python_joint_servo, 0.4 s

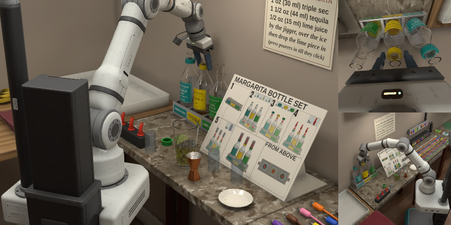R joints 9 34 77 -9 54 33, 722 -135 246, 24 -17 -95, 60 80 1, 52. Torso joints 497. Base. Camera -1195 -640 865, 88 30 -38, 32 -95 0
arm.servo_j([0.158, 0.598, 1.340, -0.165, 0.936, 0.568])
arm.gripper.move(0.052)
torso.move(0.497)
base.move(0.000, 0.000, 0.000)

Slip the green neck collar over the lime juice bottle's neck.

arm.servo_j([0.156, 0.583, 1.313, -0.164, 0.979, 0.572])
